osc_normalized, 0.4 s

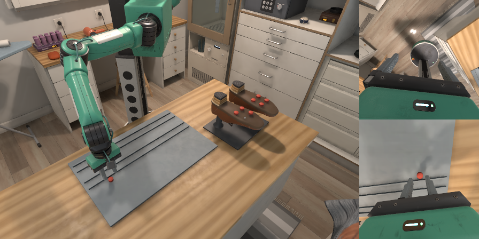R 42 -884 54, 1 0 -100, -63 -78 -1, 34. L 416 184 371, 0 0 -100, 0 -100 0, 110. Base. Camera 375 -1391 797, -9 75 -65, 99 12 0

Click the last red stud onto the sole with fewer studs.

[-0.009, -0.003, -0.028, 0.000, 0.000, 0.000, 0.39, 0.000, 0.000, 0.000, 0.000, 0.000, 0.000, -1.00, 0.000, 0.000, 0.000]
